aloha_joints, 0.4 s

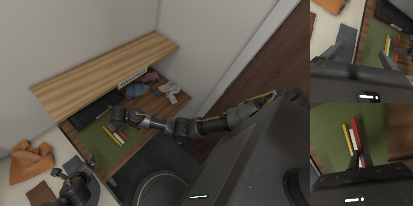R joints 26 -10 -29 72 -10 -90 39, 551 -12 57, 17 1 -99, 3 -100 0, 15. L joints 23 46 -49 116 -40 -53 107, 493 232 119, 58 -21 -79, 0 -97 26, 110. Torso joints 865. Camera 224 172 868, 30 -49 -82, -73 -67 13
[0.405, 0.798, -0.847, 2.024, -0.693, -0.923, 1.870, 1.00, 0.449, -0.167, -0.512, 1.252, -0.169, -1.571, 0.673, 0.13, 0.865]

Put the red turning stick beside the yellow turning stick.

[0.404, 0.799, -0.847, 2.024, -0.692, -0.922, 1.869, 1.00, 0.454, -0.172, -0.533, 1.238, -0.146, -1.567, 0.701, 0.00, 0.865]
